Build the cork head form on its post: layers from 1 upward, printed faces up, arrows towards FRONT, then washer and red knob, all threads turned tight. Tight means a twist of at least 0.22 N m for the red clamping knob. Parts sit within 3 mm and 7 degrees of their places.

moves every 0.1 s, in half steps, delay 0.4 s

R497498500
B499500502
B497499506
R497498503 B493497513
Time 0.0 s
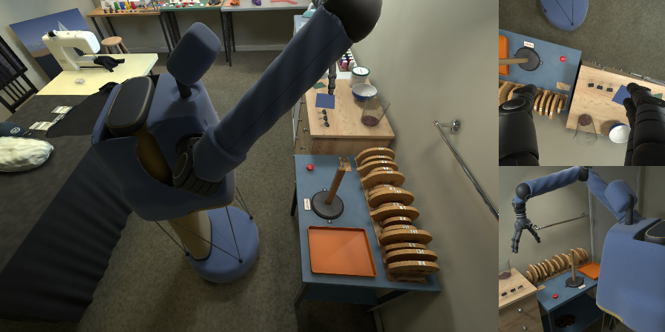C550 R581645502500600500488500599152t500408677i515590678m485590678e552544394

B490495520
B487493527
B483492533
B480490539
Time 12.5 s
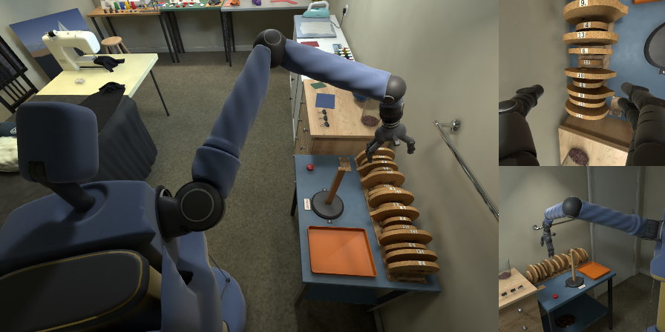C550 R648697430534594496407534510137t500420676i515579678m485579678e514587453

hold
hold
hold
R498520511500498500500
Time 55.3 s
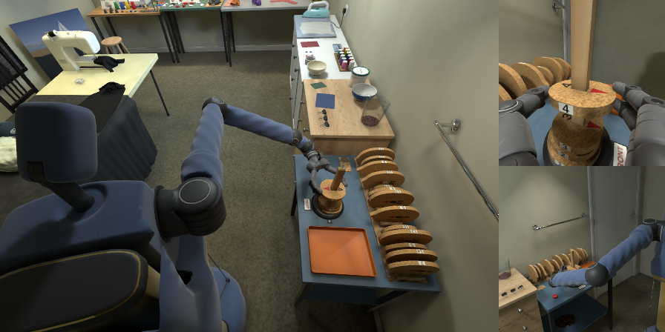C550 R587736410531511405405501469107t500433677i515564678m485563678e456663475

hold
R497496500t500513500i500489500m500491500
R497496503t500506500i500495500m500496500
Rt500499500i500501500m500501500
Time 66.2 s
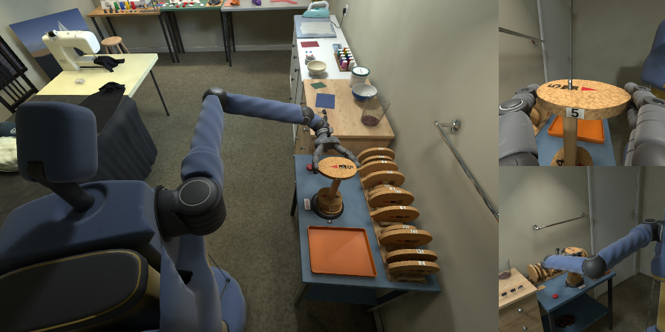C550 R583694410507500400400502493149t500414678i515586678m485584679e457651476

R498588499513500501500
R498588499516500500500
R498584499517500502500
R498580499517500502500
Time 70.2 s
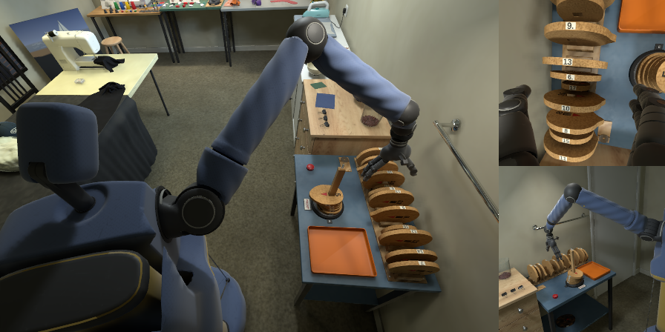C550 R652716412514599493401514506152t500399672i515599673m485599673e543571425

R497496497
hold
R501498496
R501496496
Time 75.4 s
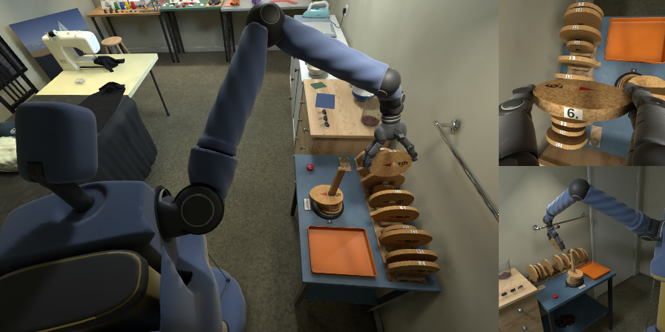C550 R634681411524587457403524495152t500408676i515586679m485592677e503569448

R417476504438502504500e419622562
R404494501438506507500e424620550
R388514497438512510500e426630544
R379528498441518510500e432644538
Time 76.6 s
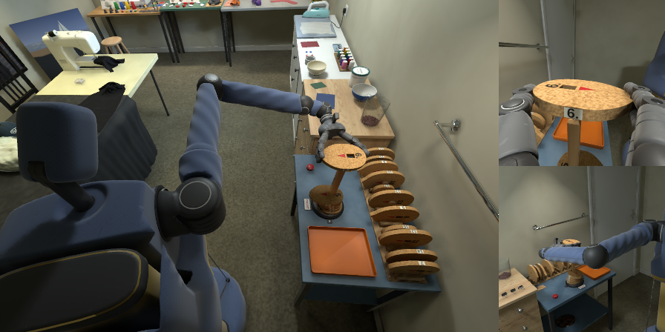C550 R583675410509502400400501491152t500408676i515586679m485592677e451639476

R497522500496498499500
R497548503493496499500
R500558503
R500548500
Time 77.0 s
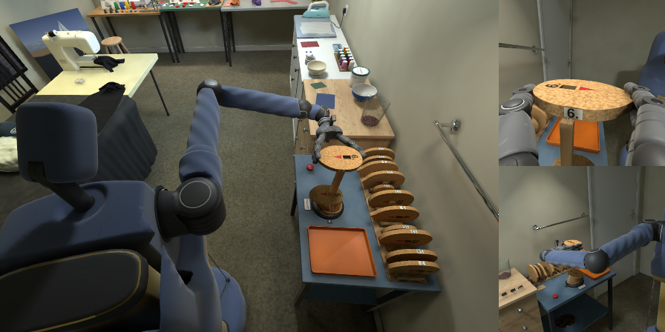C550 R582675410507500400400500493152t500408676i515586679m485592677e451641476

R498530496
R497518495
R497510497
R498510499m500479506
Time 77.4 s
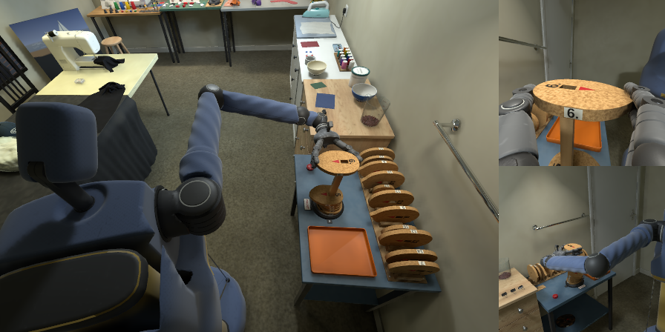C550 R582686411509497400400500491152t500408676i515586679m485592677e452647476

R498510499500498500500
R500512497
R498526499
R498546499
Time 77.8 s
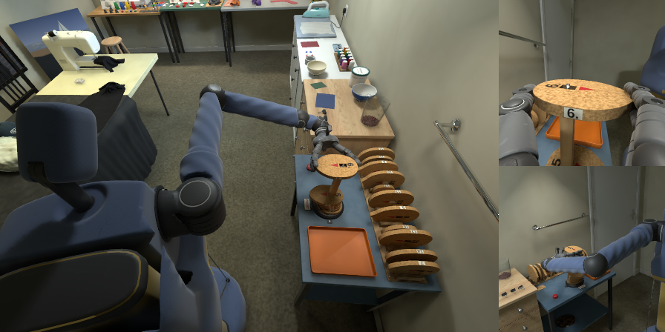C550 R582690411509497400400500491152t500408676i515586679m485592677e453647476

R498574499503500500500i500495501
R500592497504500501500
R500600497510500501500
R498598499513500501500
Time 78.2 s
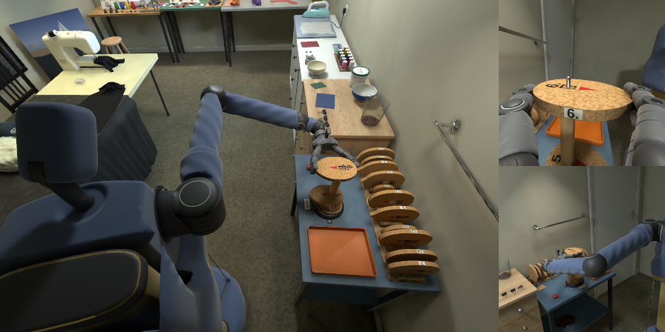C550 R582696411509497400400500491152t500408676i515586679m485591677e455649476

R498594499517500502500
R498592499517500502500m500478507
R498574499516500500500
R498554499513500501500
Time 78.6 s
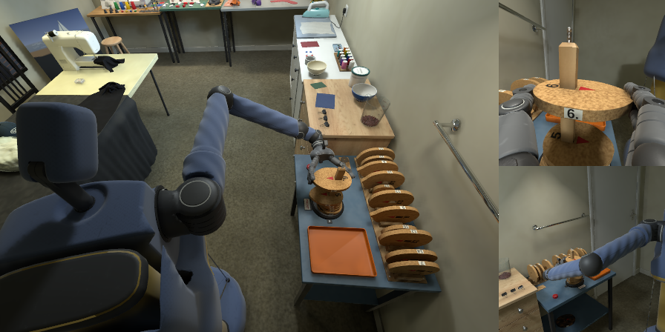C550 R582717411509501400400500491152t500408677i515585678m485592676e464648476

R498526499
hold
R498498499
hold
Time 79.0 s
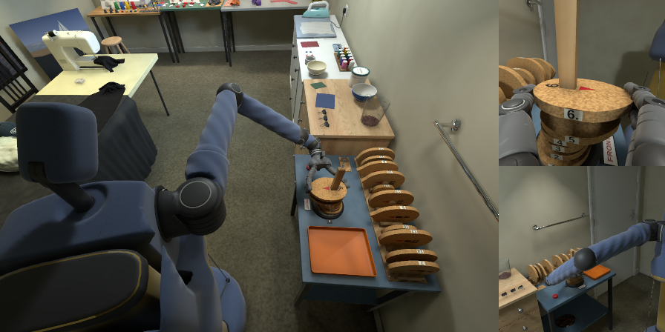C550 R582733410509511401400500491152t500409677i515585678m485592677e474645476

Rt500514505i500497501m500483505
R497498500t500504502i500499501m500494502
R499498502t500499500i500501500m500501500
R497496503t500498499i500502500m500502500
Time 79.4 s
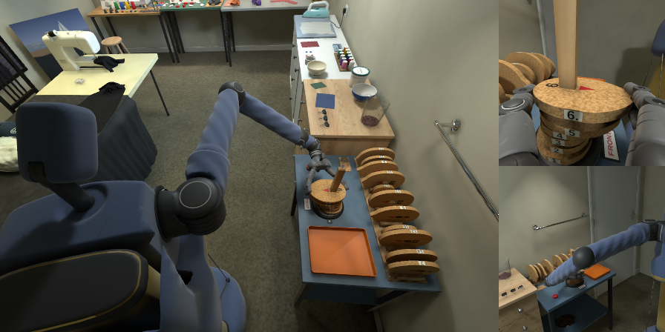C550 R582734410509512401400500491152t500408677i515585678m485592677e474644475

R499496504t500497498i500504499m500503499
R499496504t500496498i500505500m500503499
R497496503t500489493i500515493m500510494
R499494504t500491494i500514493m500509494
R498492509i500511493m500506495
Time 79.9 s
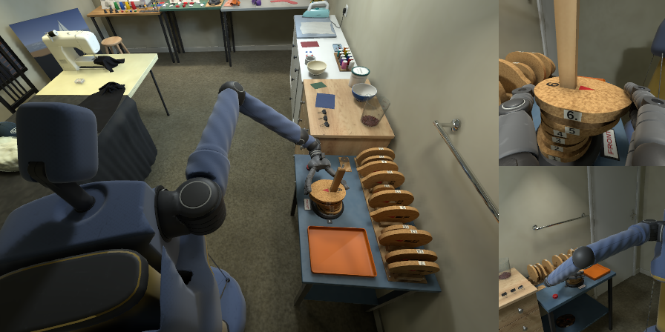C550 R582735412509512401400500491152t500406676i515587678m485595676e474644476

R497480516503500500500m500501498
R498464527506500500500
R510442540514498499500
R532430549521498497500
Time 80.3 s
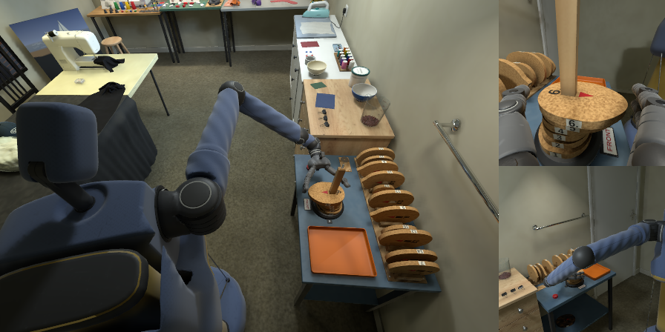C550 R582734413509512401400500491152t500396669i515601672m485603670e474643476

R568436541532500496500
R605450529541500496500
R626462514546498496500
R631466506548496494500
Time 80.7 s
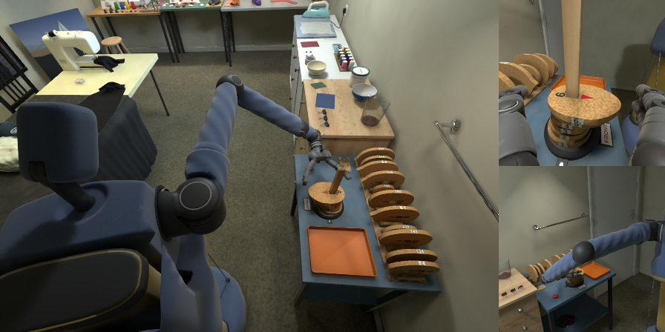C550 R585724421510521403400502490152t500396669i515603670m485603670e474631475

R624468483551496494500e612402442
R611472459552498495500e601408437
R592478426551498494500
R573484399549500495500
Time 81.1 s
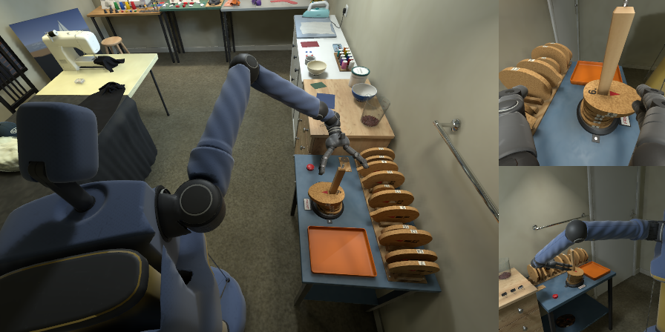C550 R609717427511550414401507491152t500396669i515603670m485603670e496607467

R552488378546500496500
R536494362541500496500
R528496359538500496500
R525496359537500498500m500500501e587436395
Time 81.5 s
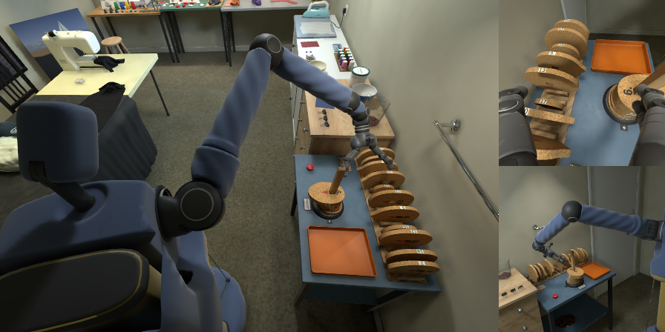C550 R630713415513576436401513494152t500396669i515603670m485603670e515585452

R525498359537500498500e590444388
R523500358534500498500e590458385
R522502360530500497500e589474386
R521506361527502497500
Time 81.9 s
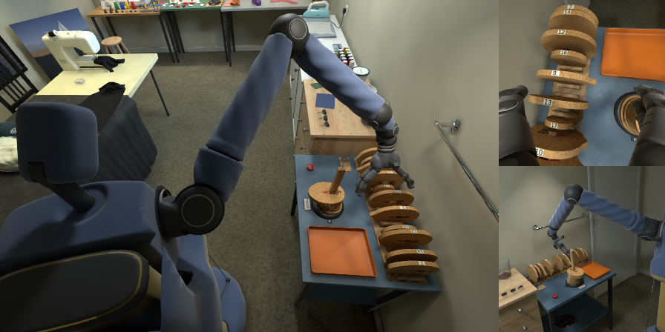C550 R638713387515591460401516499152t500396669i515603670m485603670e531568432

R518508361525502498500
R517512363523500499500e586524408
R516514370518500497500e582550437
R514512381514500496500e577576464
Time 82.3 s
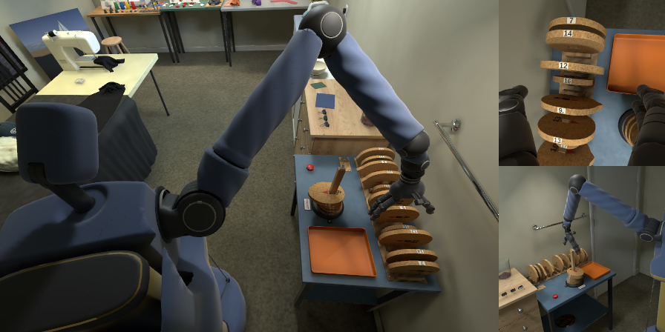C550 R643714359516597482401517503152t500396669i515603670m485603671e548560408

R511508409510500498500e563568473
R506506436507500498500e548556478
R501500466e530536487
Re515522495
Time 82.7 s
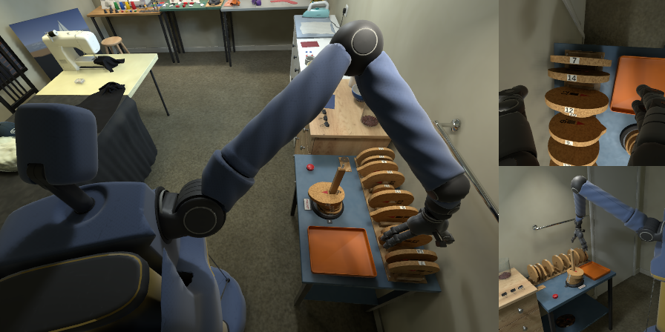C550 R647717332517598496402517506152t500396669i515603670m485603671e564567395

hold
hold
R498498499
hold
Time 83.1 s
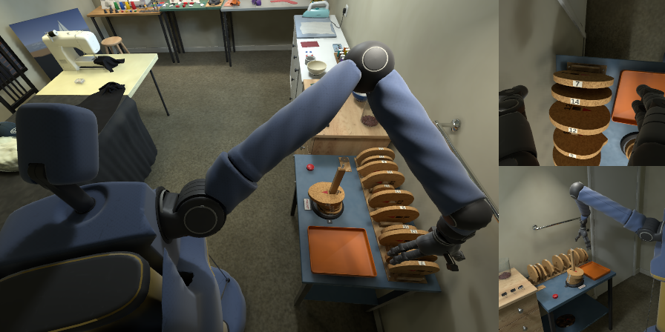C550 R648718324517598499402517506152t500396669i515603670m485603671e569574392

R501508498
R504530498502500501500
R508556497
R511576496
R513582498
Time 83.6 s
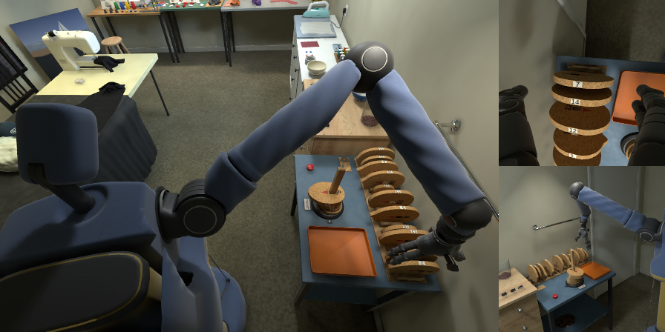C550 R648718324518598498402518506152t500396669i515603670m485603671e569574392

R511580496
R508568497
R507548498
R503528500
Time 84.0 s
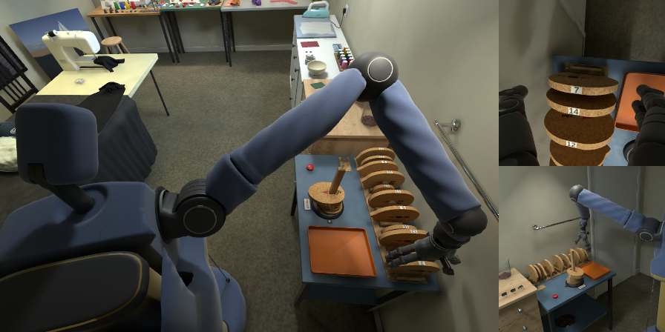C550 R651731324516599499402516506152t500396669i515603670m485603671e576583389

hold
R498500499
hold
hold
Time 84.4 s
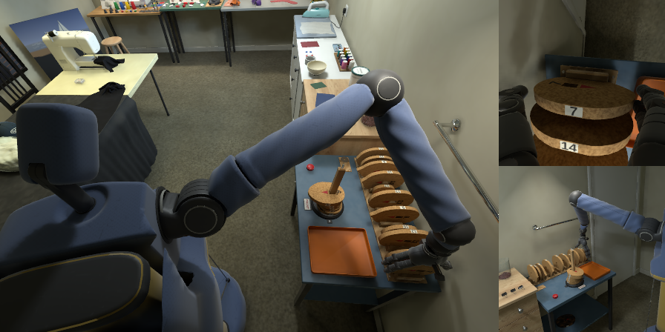C550 R653745324516599499402516506152t500396669i515603670m485603671e580590387

Rt500507505i500492505m500491506
Rt500511507i500488507m500487507
Rt500512507i500488507m500486507
Rt500505502i500501500m500498501
R498498499t500505502i500497501m500497501
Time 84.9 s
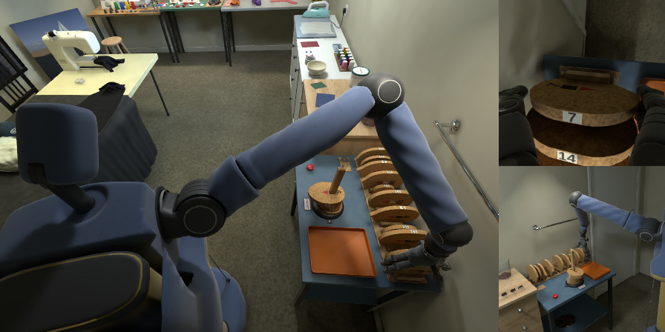C550 R653745323517599499402517506152t500396669i515603670m485603671e580590387

Rt500511505i500491503m500493503
Rt500516507i500485506m500487505
hold
Rt500517507i500486506
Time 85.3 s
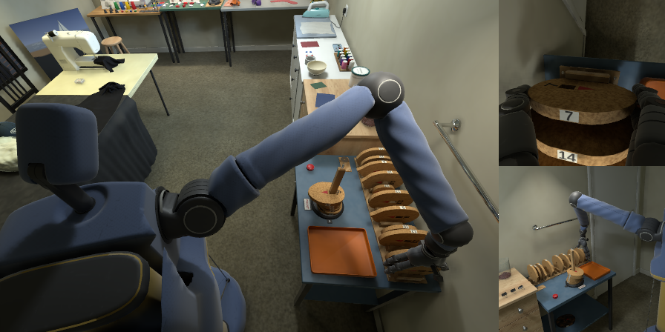C550 R653745323517599499402517506152t500401673i515599674m485595675e580590387

R498496499
R496486499m500492503
R493466499i500485506
R482436500
R465406501e466446518
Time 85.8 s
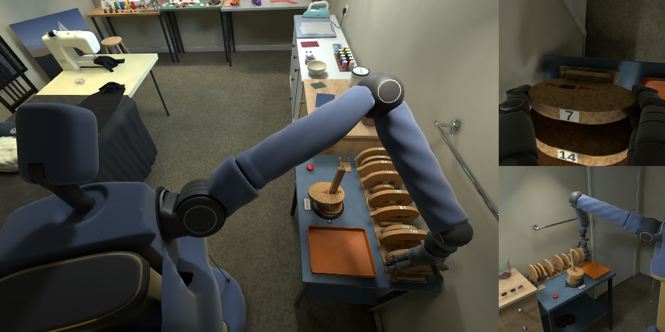C550 R653745323517599499402517506152t500402673i515597674m485591677e580590387

R452384503
R444370504
R443368511497502500500
R441372525489502504500
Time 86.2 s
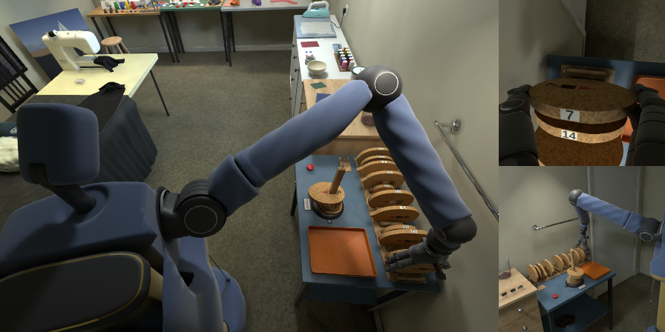C550 R649734324517599499402517506152t500403674i515598674m485591677e575582390

R445386542479500506500i500483507m500493503e403440580
R453410560472500507500e396460595
R459428571467500508500e397494612
R460442576462502510500e398526626
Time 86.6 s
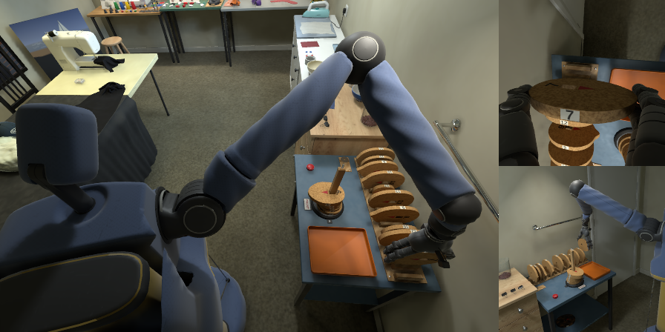C550 R637708326518598496402518507152t500403674i515598674m485591677e559566401

R463444579460502510500e398542626
R462444583458502508500e395554623
R458442588455502509500e390568619
R455444591452502509500e390580613
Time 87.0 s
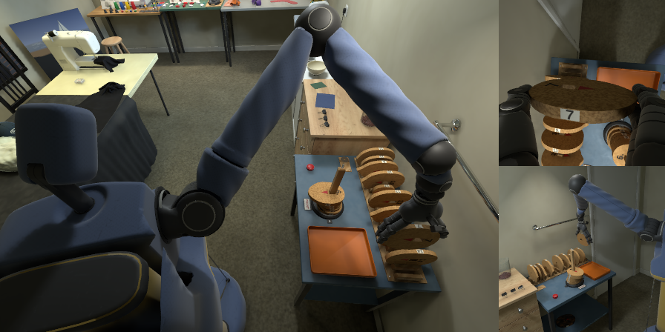C550 R628692339513596474401514503152t500403674i515598674m485592677e536562423

R451452593451502507500i500482507m500494502
R448460596451502505500
R442468603448500505500e388602582
R432474611441500504500e384590566
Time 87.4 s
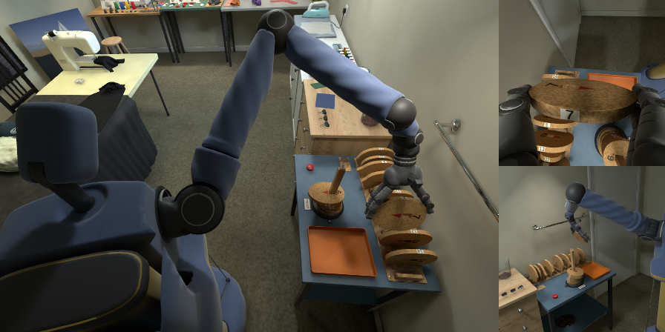C550 R619680357508583445400510500152t500403674i515598674m485592677e511574448

R423484618437498506500e383592557
R416496620435496504500e387616553
R418510612439496503500e395636547
R423516600445496502500e409650537
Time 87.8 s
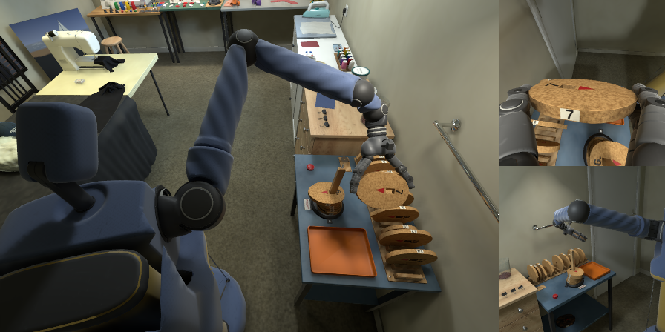C550 R607673378506557418400507497152t500403674i515598674m485591677e485593465

R435516584452496503500e421656526
R452512561463496502500e433652516
R468508536477498501500i500481507m500495502e454624510
R484502515489500501500e482570503
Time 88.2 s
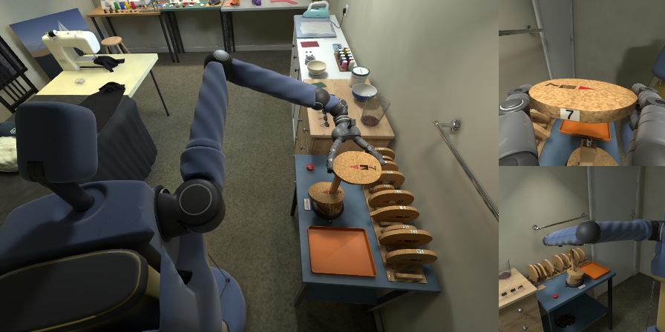C550 R590673401509519402400503492152t500403674i515598674m485591677e461616474

Re503526503
hold
hold
R497522500496500499500
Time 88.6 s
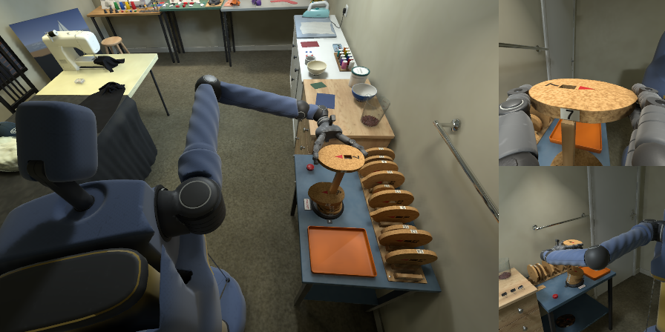C550 R582675410511501401401500489152t500403674i515598674m485591677e450638476

R496548502493500499500
R497558500
R498548499i500480507m500496502
R500532497
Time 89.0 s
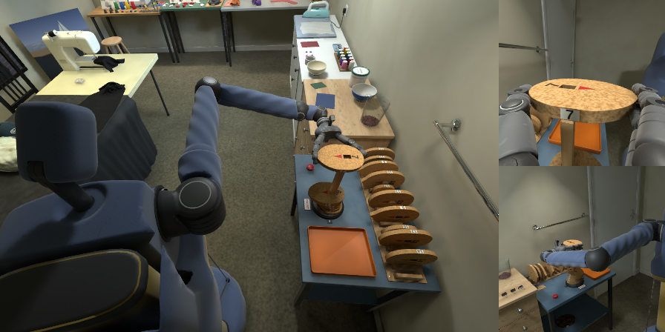C550 R582677410511500401401500489152t500403674i515598674m485591677e450640476

R498516496
R497510497
R497508497
R498510499
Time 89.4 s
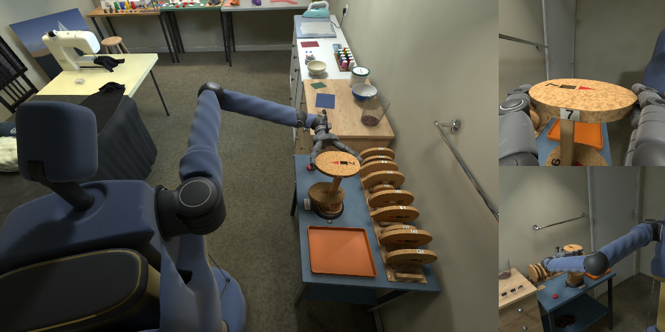C550 R582687411511497401401500489152t500403674i515597674m485592677e452645476

R500512497
R498524499
R498542499
R500566500m500497501
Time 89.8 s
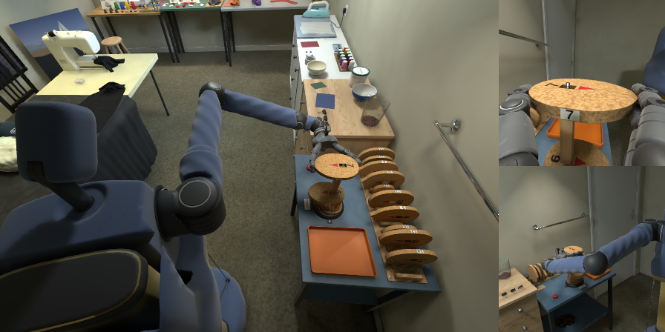C550 R582690411511497401401500489152t500403674i515597674m485592677e453645476

R500584497
R500592494506502500500
R500592494510502501500i500480507
R500590494511502502500
